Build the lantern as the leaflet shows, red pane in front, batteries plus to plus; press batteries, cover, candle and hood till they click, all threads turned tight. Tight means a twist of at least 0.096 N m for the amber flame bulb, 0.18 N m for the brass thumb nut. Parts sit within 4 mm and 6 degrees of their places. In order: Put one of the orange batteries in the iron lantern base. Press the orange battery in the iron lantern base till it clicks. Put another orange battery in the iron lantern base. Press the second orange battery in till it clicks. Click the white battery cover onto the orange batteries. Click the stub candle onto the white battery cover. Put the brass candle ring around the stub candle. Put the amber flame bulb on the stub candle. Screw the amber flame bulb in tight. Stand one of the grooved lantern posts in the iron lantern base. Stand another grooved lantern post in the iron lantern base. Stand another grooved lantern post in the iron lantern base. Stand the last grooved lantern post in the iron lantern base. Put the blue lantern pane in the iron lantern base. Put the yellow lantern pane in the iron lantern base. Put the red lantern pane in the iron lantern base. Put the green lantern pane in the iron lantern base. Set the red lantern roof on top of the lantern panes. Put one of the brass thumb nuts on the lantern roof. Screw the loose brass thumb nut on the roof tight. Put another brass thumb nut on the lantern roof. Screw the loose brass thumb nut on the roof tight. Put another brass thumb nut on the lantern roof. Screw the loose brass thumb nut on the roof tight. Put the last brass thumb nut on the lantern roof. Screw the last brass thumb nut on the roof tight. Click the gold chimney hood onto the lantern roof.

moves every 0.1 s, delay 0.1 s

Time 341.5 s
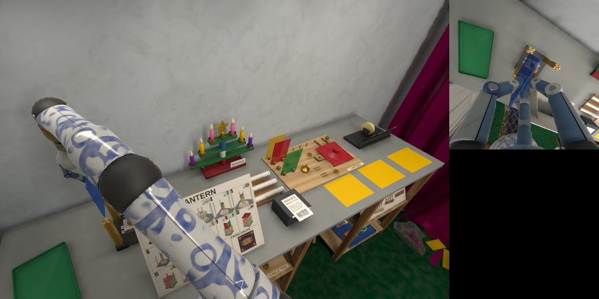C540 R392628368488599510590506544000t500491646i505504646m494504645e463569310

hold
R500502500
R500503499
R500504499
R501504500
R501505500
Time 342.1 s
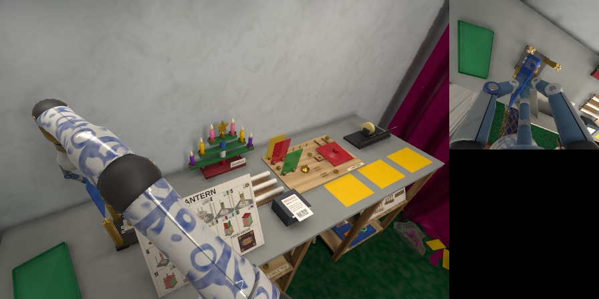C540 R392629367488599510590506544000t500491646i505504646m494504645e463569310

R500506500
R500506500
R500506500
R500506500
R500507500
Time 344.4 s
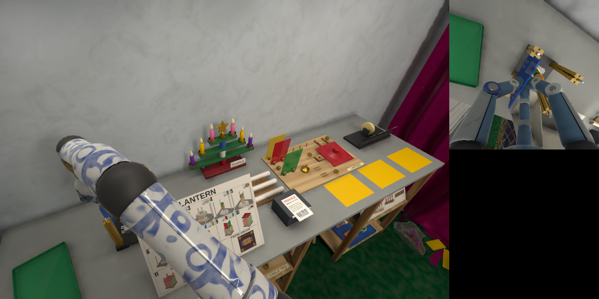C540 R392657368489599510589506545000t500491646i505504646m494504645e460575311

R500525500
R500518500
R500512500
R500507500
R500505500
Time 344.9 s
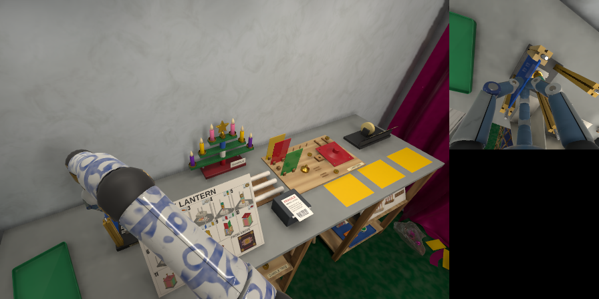C540 R392669368488599510589506544000t500491646i505505646m494504645e458579312

R500504500
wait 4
Rt500507497i493495496m507495496
Rt500499500i499500500m501500500
Ri501500500m499500500
Rt500499500i501500500m499500500
Rt500499499i502501499m498501499
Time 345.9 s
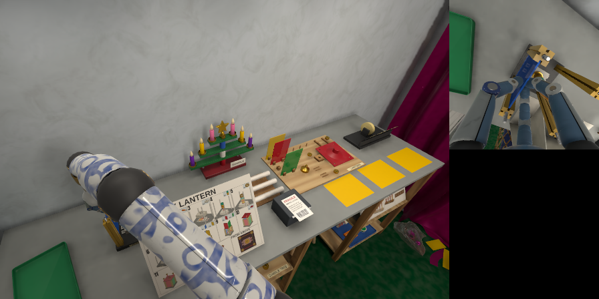C540 R392670368488599510589506544003t500489647i506506647m493506646e457579312

Rt500498499i502501499m498501499
Rt500495500i507503500m494502500
Rt500496500i507502500m494502501
hold
Ri502500501m498501501
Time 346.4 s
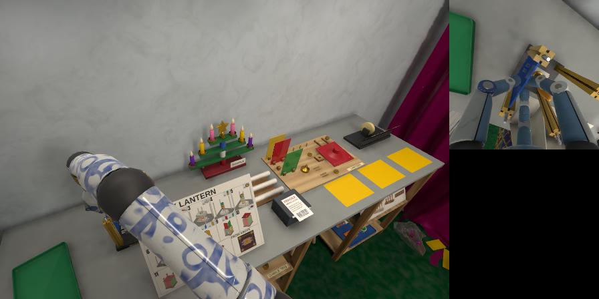C540 R392670368488599510589506544014t500484647i513508646m487508646e457579312

R501492500500499500500
R502478501500498500500
R506474503500491501500t500499500i501500500m499500500
R513483506499480501500
R518493509499472501500
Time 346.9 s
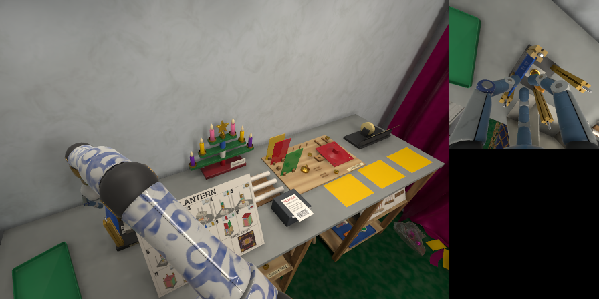C540 R394662369486599509584507553017t500484646i514508647m486508647e460575312

R519498510498469501500
R519499509498469501500
R519500510498469501500
R518500510498469501500
R518499509498469502500
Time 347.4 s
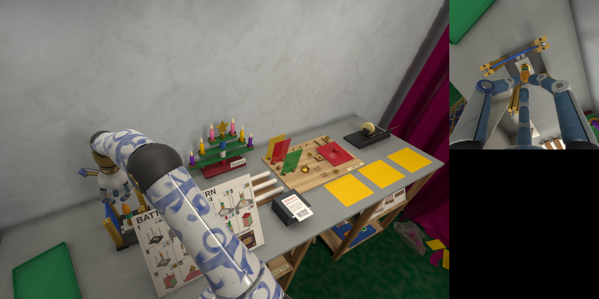C540 R404660374483599498542509590018t500483646i515508647m485508647e469572321

R519500509498469502500
R519499509498469501500
R518500509498469501500
R518500508498470501500
R519500507498470501500
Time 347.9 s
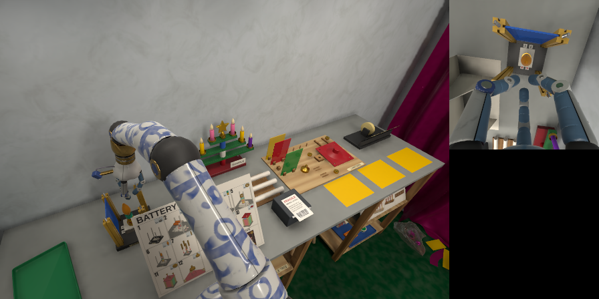C540 R414659378485598486486512598018t500483646i515508647m485508647e477575330

R519499506498469501500
R519500505498469501500
R519500504499469500500
R520500502499469500500
R521500500498469500500
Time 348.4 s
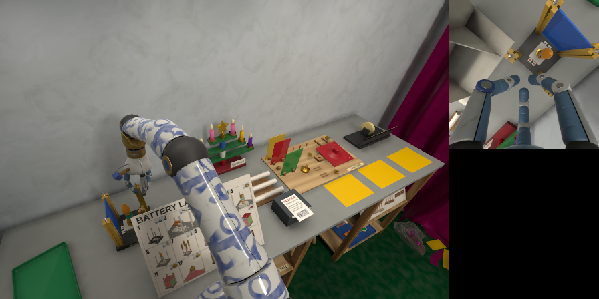C540 R424658381494597478435513575018t500483646i515508647m485508647e481579336

R522500498498470499500
R521500497498470499500
R521500499498469499500
R521500501498469499500
R521500503499469498500
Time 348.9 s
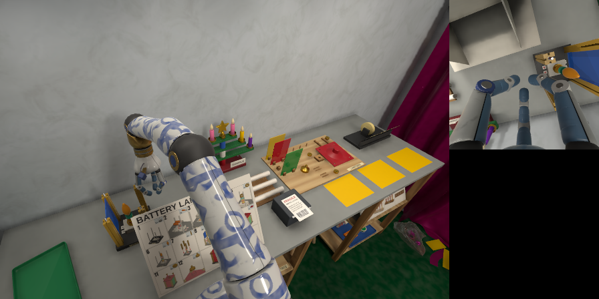C540 R436658381509597476405515527018t500483646i515508647m485508647e484578337

R521500505499469498500
R520500507499470498500
R520500509499470498500
R519500510499469498500
R517501511499469498500
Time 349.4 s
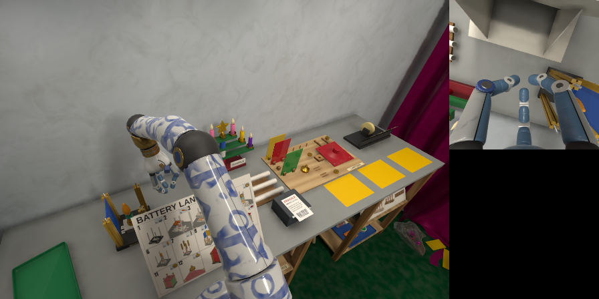C540 R448657385523596484406518471018t500483646i515508647m485508647e486576337

R515500513500469498500
R513500515500470499500
R511500516500470499500
R509500517500469498500
R507500518501469498500
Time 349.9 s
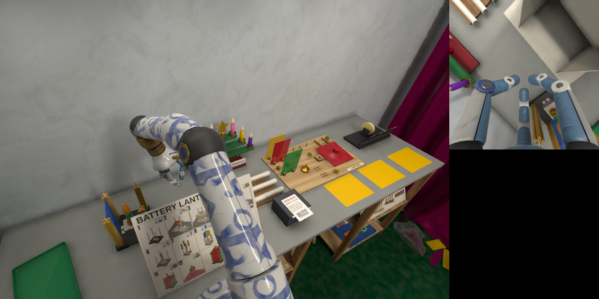C540 R455657393531595499437520425018t500483646i515508647m485508647e489574337

R505500518501469499500
R502500517501469499500
R500500516501469499500
R497500516502470499500
R495500516502470499500
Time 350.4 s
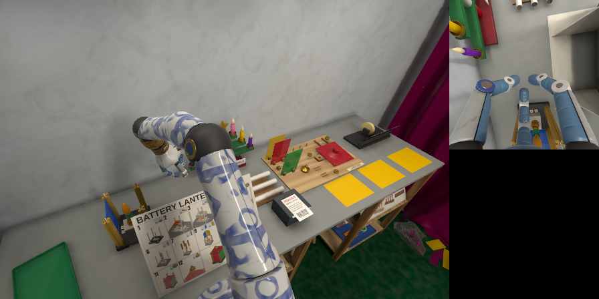C540 R456657404528594520494523403018t500483646i515508647m485508647e493571337

R493500516501469500500
R492500516501469500500e514498504
R493500514502473500500
R495500510501481500500
R497500505501489500500
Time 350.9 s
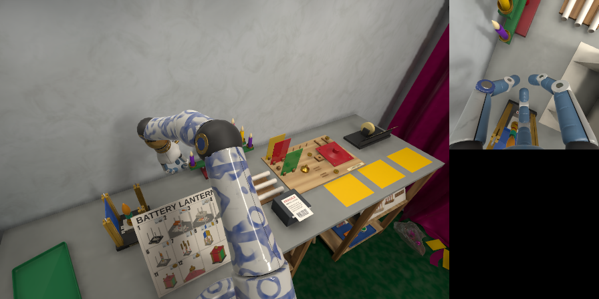C540 R452656412515593533541524412018t500483646i515508647m485508647e498570338

R499501502
R500501501
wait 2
B500499500
B500495500
B500489500
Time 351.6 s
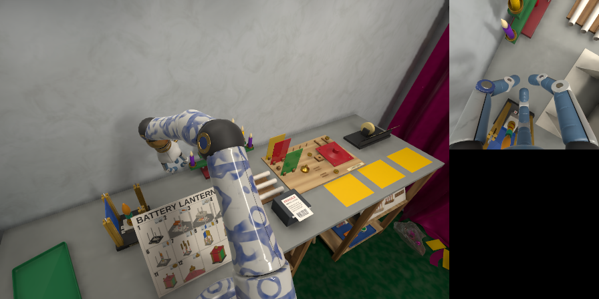C540 R452656412514593534545525414018t500483646i515508647m485508647e499570339

B500483500
B500477499
B499471499
B499465499
B499460500
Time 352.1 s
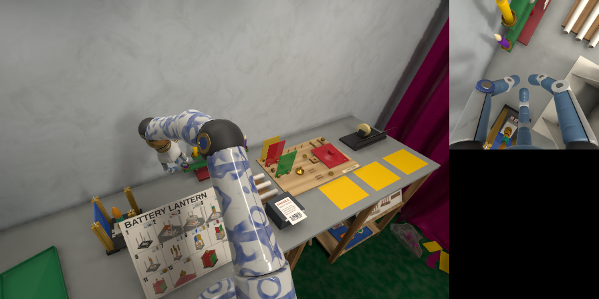C540 R452656412514593534544525414018t500483646i515508647m485508647e499570339

B500456500
B500452499
B499448499
B499444499
B499441499
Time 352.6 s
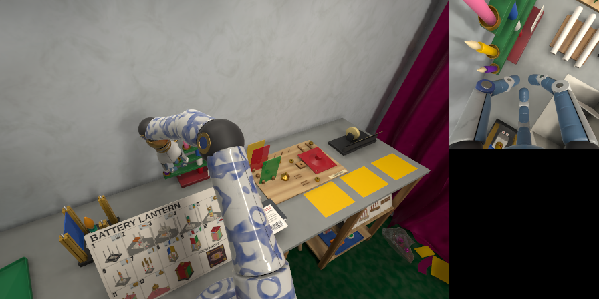C540 R452656412514593534544525414018t500483646i515508647m485508647e499570338

B499440499
B499438499
B499437499
B499437499
B499437498
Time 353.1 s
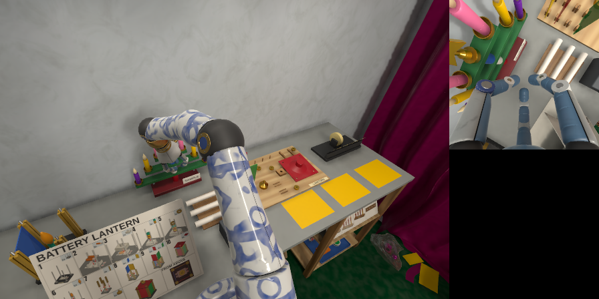C540 R452656412514593534544525414018t500483646i515508647m485508647e499570338

B499438499
B499439499
B499441499
B499444499
B499447499
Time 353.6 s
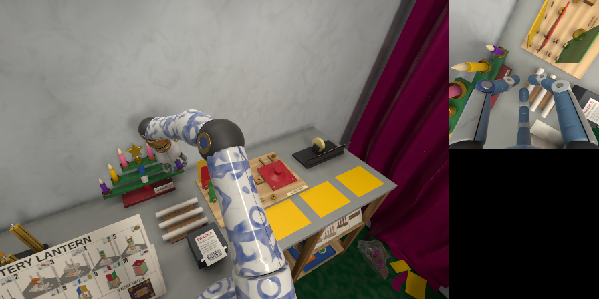C540 R452656412514593534544525414018t500483646i515508647m485508647e499570338

B500451499
B500455499
B499459499
B499464500
B500470500
